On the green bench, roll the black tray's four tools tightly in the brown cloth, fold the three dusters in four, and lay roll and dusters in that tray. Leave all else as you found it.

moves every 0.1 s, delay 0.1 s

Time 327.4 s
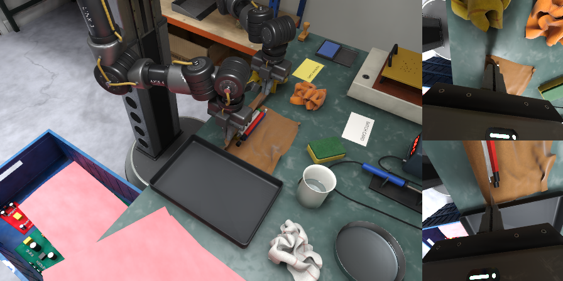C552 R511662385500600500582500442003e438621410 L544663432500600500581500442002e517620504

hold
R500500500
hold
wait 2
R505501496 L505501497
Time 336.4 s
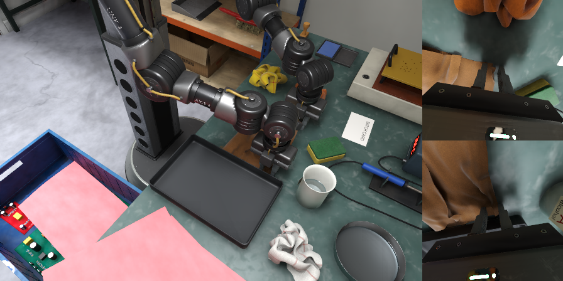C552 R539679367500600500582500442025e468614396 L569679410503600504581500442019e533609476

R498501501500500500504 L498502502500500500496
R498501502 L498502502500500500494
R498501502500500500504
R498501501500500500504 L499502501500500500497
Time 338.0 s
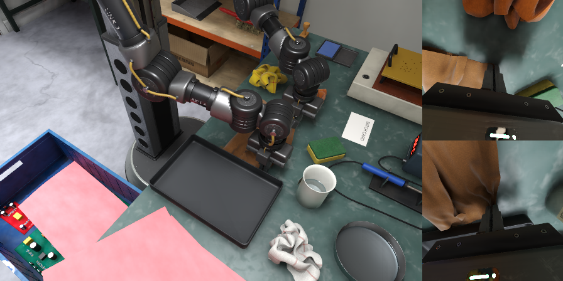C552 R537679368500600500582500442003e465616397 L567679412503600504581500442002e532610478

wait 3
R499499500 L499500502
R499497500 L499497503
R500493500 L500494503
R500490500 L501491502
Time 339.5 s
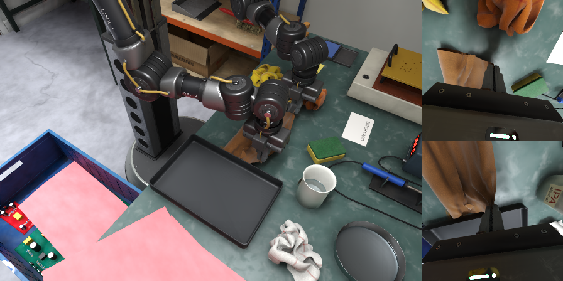C552 R533665371505600496582494442003e457618401 L565665417508600501581494442002e529615488

R487484509498500497500 L487484509497500497500
R486486509498500497500 L488487510497500497500
R487489509497500496500 L488490510497500498500
R488492508497500496500 L489492509497500498500
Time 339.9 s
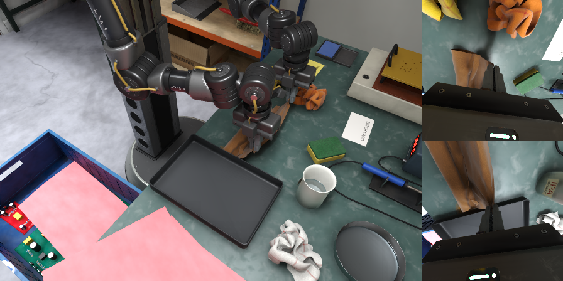C552 R527658374510599493581488443003e449620403 L560659421512599496581487443002e527618496

R489494507498500497500 L489494507497500497500
R490495507499500497500 L490495506497501497500
R490496506498500497500 L491496506497500497500
R491497506498500497500 L492497506498500498500
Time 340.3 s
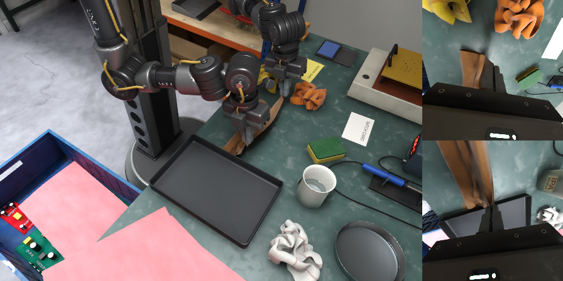C552 R522655377515598490580482443003e441621404 L555656424516598491580482443002e527619503

L495499503499500499500
R498500501 L498500501
hold
hold
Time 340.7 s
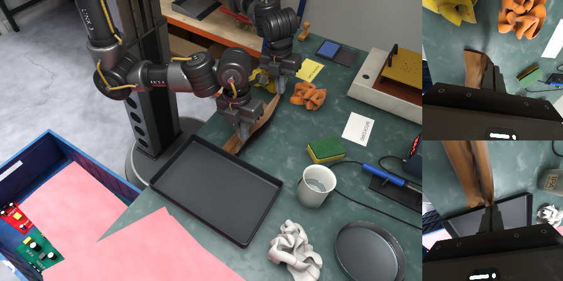C552 R521654379517598488580479443003e439621405 L553655425518598490580480444002e527619505

hold
hold
hold
hold
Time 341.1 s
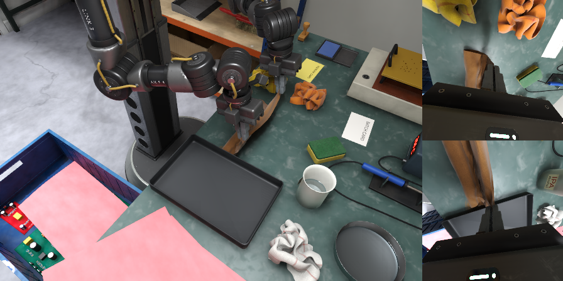C552 R521654379517598488580479443003e439621405 L553655425518598490580480444002e527619505

hold
R496499502498500498500 L497499503498500498500
R492498505497500497500 L493498505497500497500
R490498507497500496500 L490499507497501496500
R489498508498500496500 L490499508497501496500
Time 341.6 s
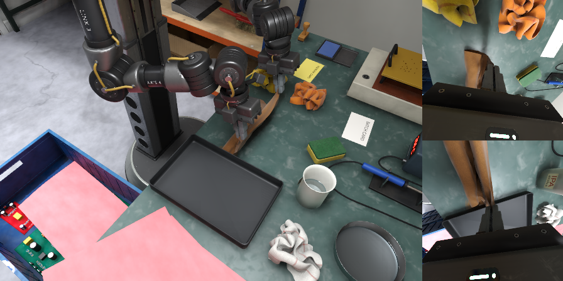C552 R519654380520597485579476444003e433621402 L552655427521597487579476444002e529619510

R488499508498500496500 L490499508496500497500
R488500508497500496500e475496483 L489500508496500497500
R487502508496500495500e472492469 L487502508496500496500
R487503509496500493500e474487455 L486503508496500494500
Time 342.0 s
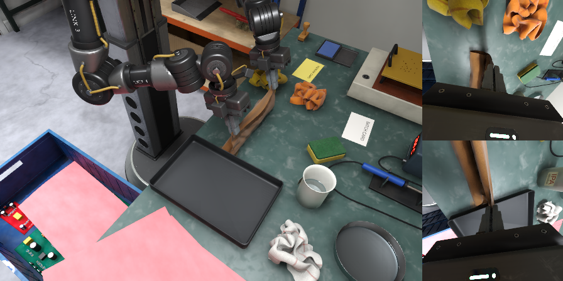C552 R513654384525595481577468445003e422619394 L547655430526595482577468445002e535618518

R488506511496499493500e483480438 L486506508496500494500
R488509511496499493500e500471422 L487509508495501494500
R490510509498499494500e518468426 L490510507496501495500
R493510509499499496500 L492509506497500496500
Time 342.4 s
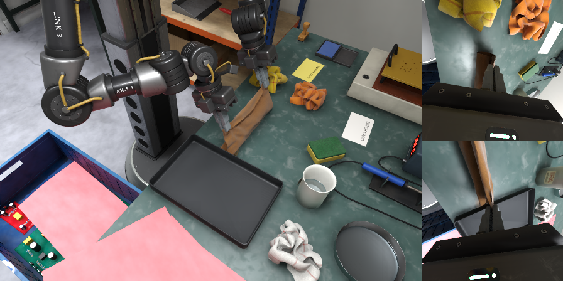C552 R508656388535590474574456448003e423606360 L541658434535590475573457448002e554610519

R492511510499500497500 L492508505498500497500
R492511507498500497500 L493508504498500497500
R492512504498500497500 L495509503497500497500
R493513503498500497500e561474489 L496510503497500497500
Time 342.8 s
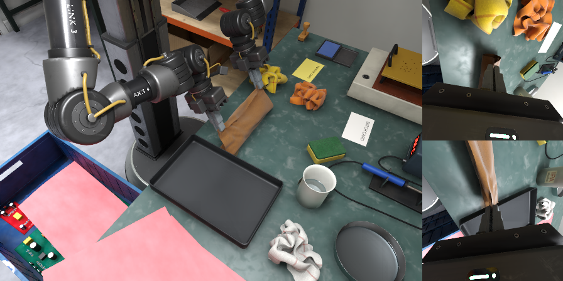C552 R505660390540587472571451450003e441594344 L538661436540588472571452449002e562605514

R495513502498500497500e554480501 L496511503498500497500
R497513502497500498500 L496511503498500497500
R496512501497500498500 L496510503498500497500
R497510500498500497500 L497509502498500497500
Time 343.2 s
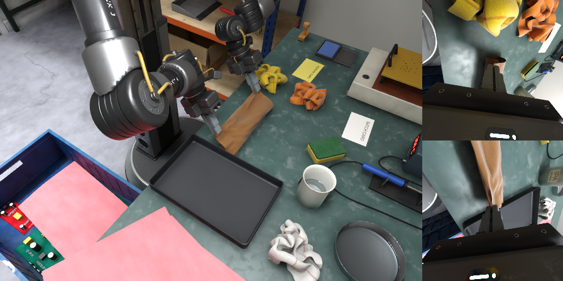C552 R503666392544584469569446452003e470583343 L537666437544584468568445452002e570598502

R499510500498500497500 L499509501499500497500
R501508500497500497500 L501507500499500497500
R500504499 L500504501
hold
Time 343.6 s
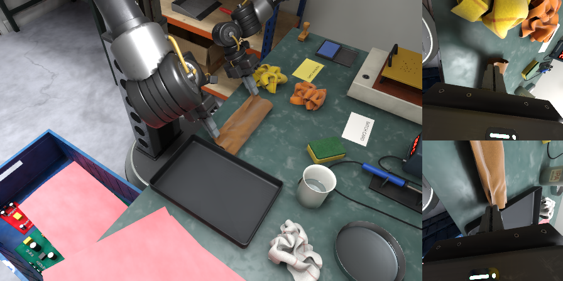C552 R502669392548581466566441454003e480582348 L536670438548581466566441453002e570595495

hold
hold
hold
hold
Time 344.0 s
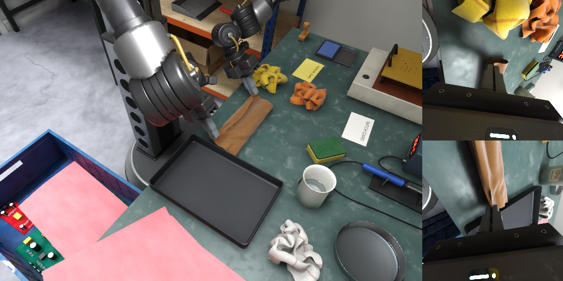C552 R502669391548581466566441454003e480582348 L536670438548581466566441453002e570596496

hold
hold
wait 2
R501505501499500499500 L500504499499500499500
R502509500499500497500 L500508499498500497500
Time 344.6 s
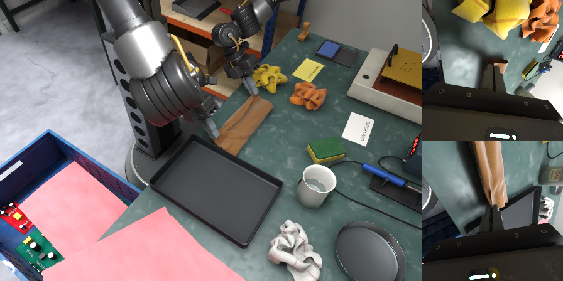C552 R502670391548581466566441454003e481582349 L536670438548581466566441453002e570595494

R502510499498500497500 L501509499498500497500
R502509499498500498500 L502509499498500497500
R501508499498500498500 L501508500
R502506499498500497500 L501506499499500498500
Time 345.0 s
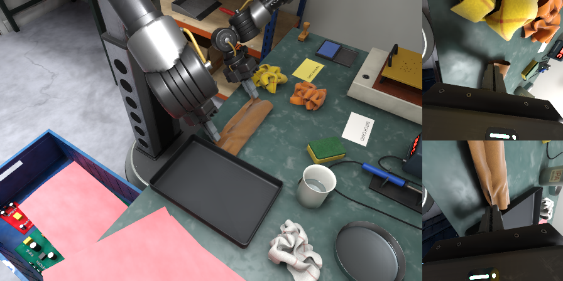C552 R503674391551578464564438455003e486582353 L537674437551578464564437455002e569594489

R502506499 L502505499499500498500
R503505499499500498500 L502504498498500498500
R504504498499500498500 L503504497499500498500
R504503497499500498500 L503503497499500498500
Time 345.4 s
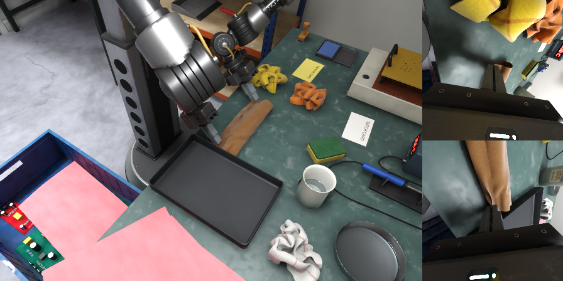C552 R504676391554575462561434457003e490583358 L538676437554575462562434457002e568593484

L501502498
R500500500499500500510 L501500500500500499511
R499499500 L500500501500500500500
R499498500 L499499501
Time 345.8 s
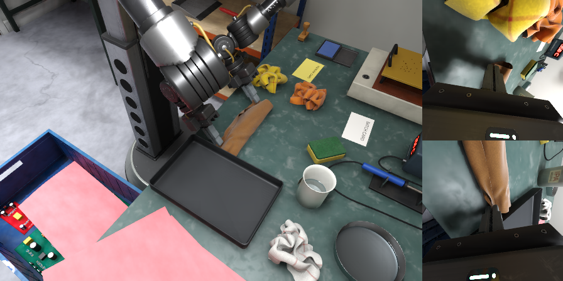C552 R505677390555574461561433457003e490583359 L538677436555574462560433457010e568593483

hold
hold
hold
hold
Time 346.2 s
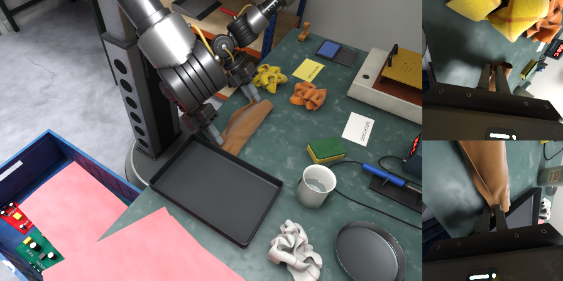C552 R505676390555574461561433457013e490583358 L538677436555574461561433457013e568593483

R497499503501500501500 L496499502501500501500
R493498505 L493499505501500501503
R492497505501500502500 L492498506501500502500
R492497505501500502503 L492496505501500502500
